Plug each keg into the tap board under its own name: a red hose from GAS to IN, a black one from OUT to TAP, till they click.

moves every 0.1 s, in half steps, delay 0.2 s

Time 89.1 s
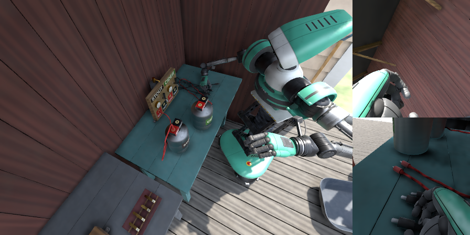C554 R545785521544585470444500417013t517527606i517567607m506543574r490540566l479539559e612718541 L544641314418557501557582499014t517473606i517432607m507456574r490460566l478461559e673672310

R500502500
R502504501
R504506501
R504506501
hold
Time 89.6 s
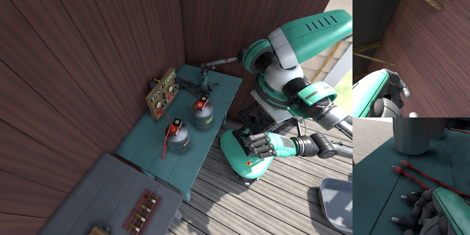C554 R545786521544585470444500417013t517527606i517567607m506543574r490540566l479539559e612718541 L544641314418557501557582499014t517473606i517432607m507456574r490460566l478461559e673672310

hold
Rr501501501
hold
hold
hold
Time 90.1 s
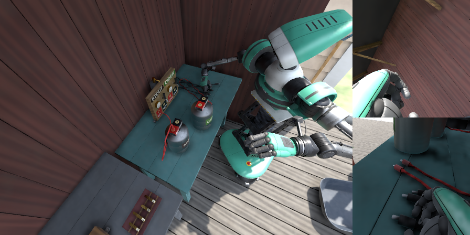C554 R546786521544585470444500417013t517527606i517567607m506543574r490540566l479539559e612718541 L544641314418557501557582499014t517473606i517432607m507456574r490460566l478461559e673672310

R500502500
R500504500r499500500
hold
R503504500t500505500i500496501
hold
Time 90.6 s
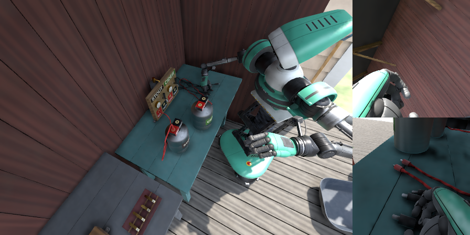C554 R546787521544585470444500417013t517527606i517567607m506543574r490541566l479539559e612718541 L544641314418557501557582499014t517473606i517432607m507456574r490460566l478461559e673672310

Ri500495500
Rt500502500i501495500
Rt500497500i501495500
Ri501495500
R500504500t501505498i501494497r500500499
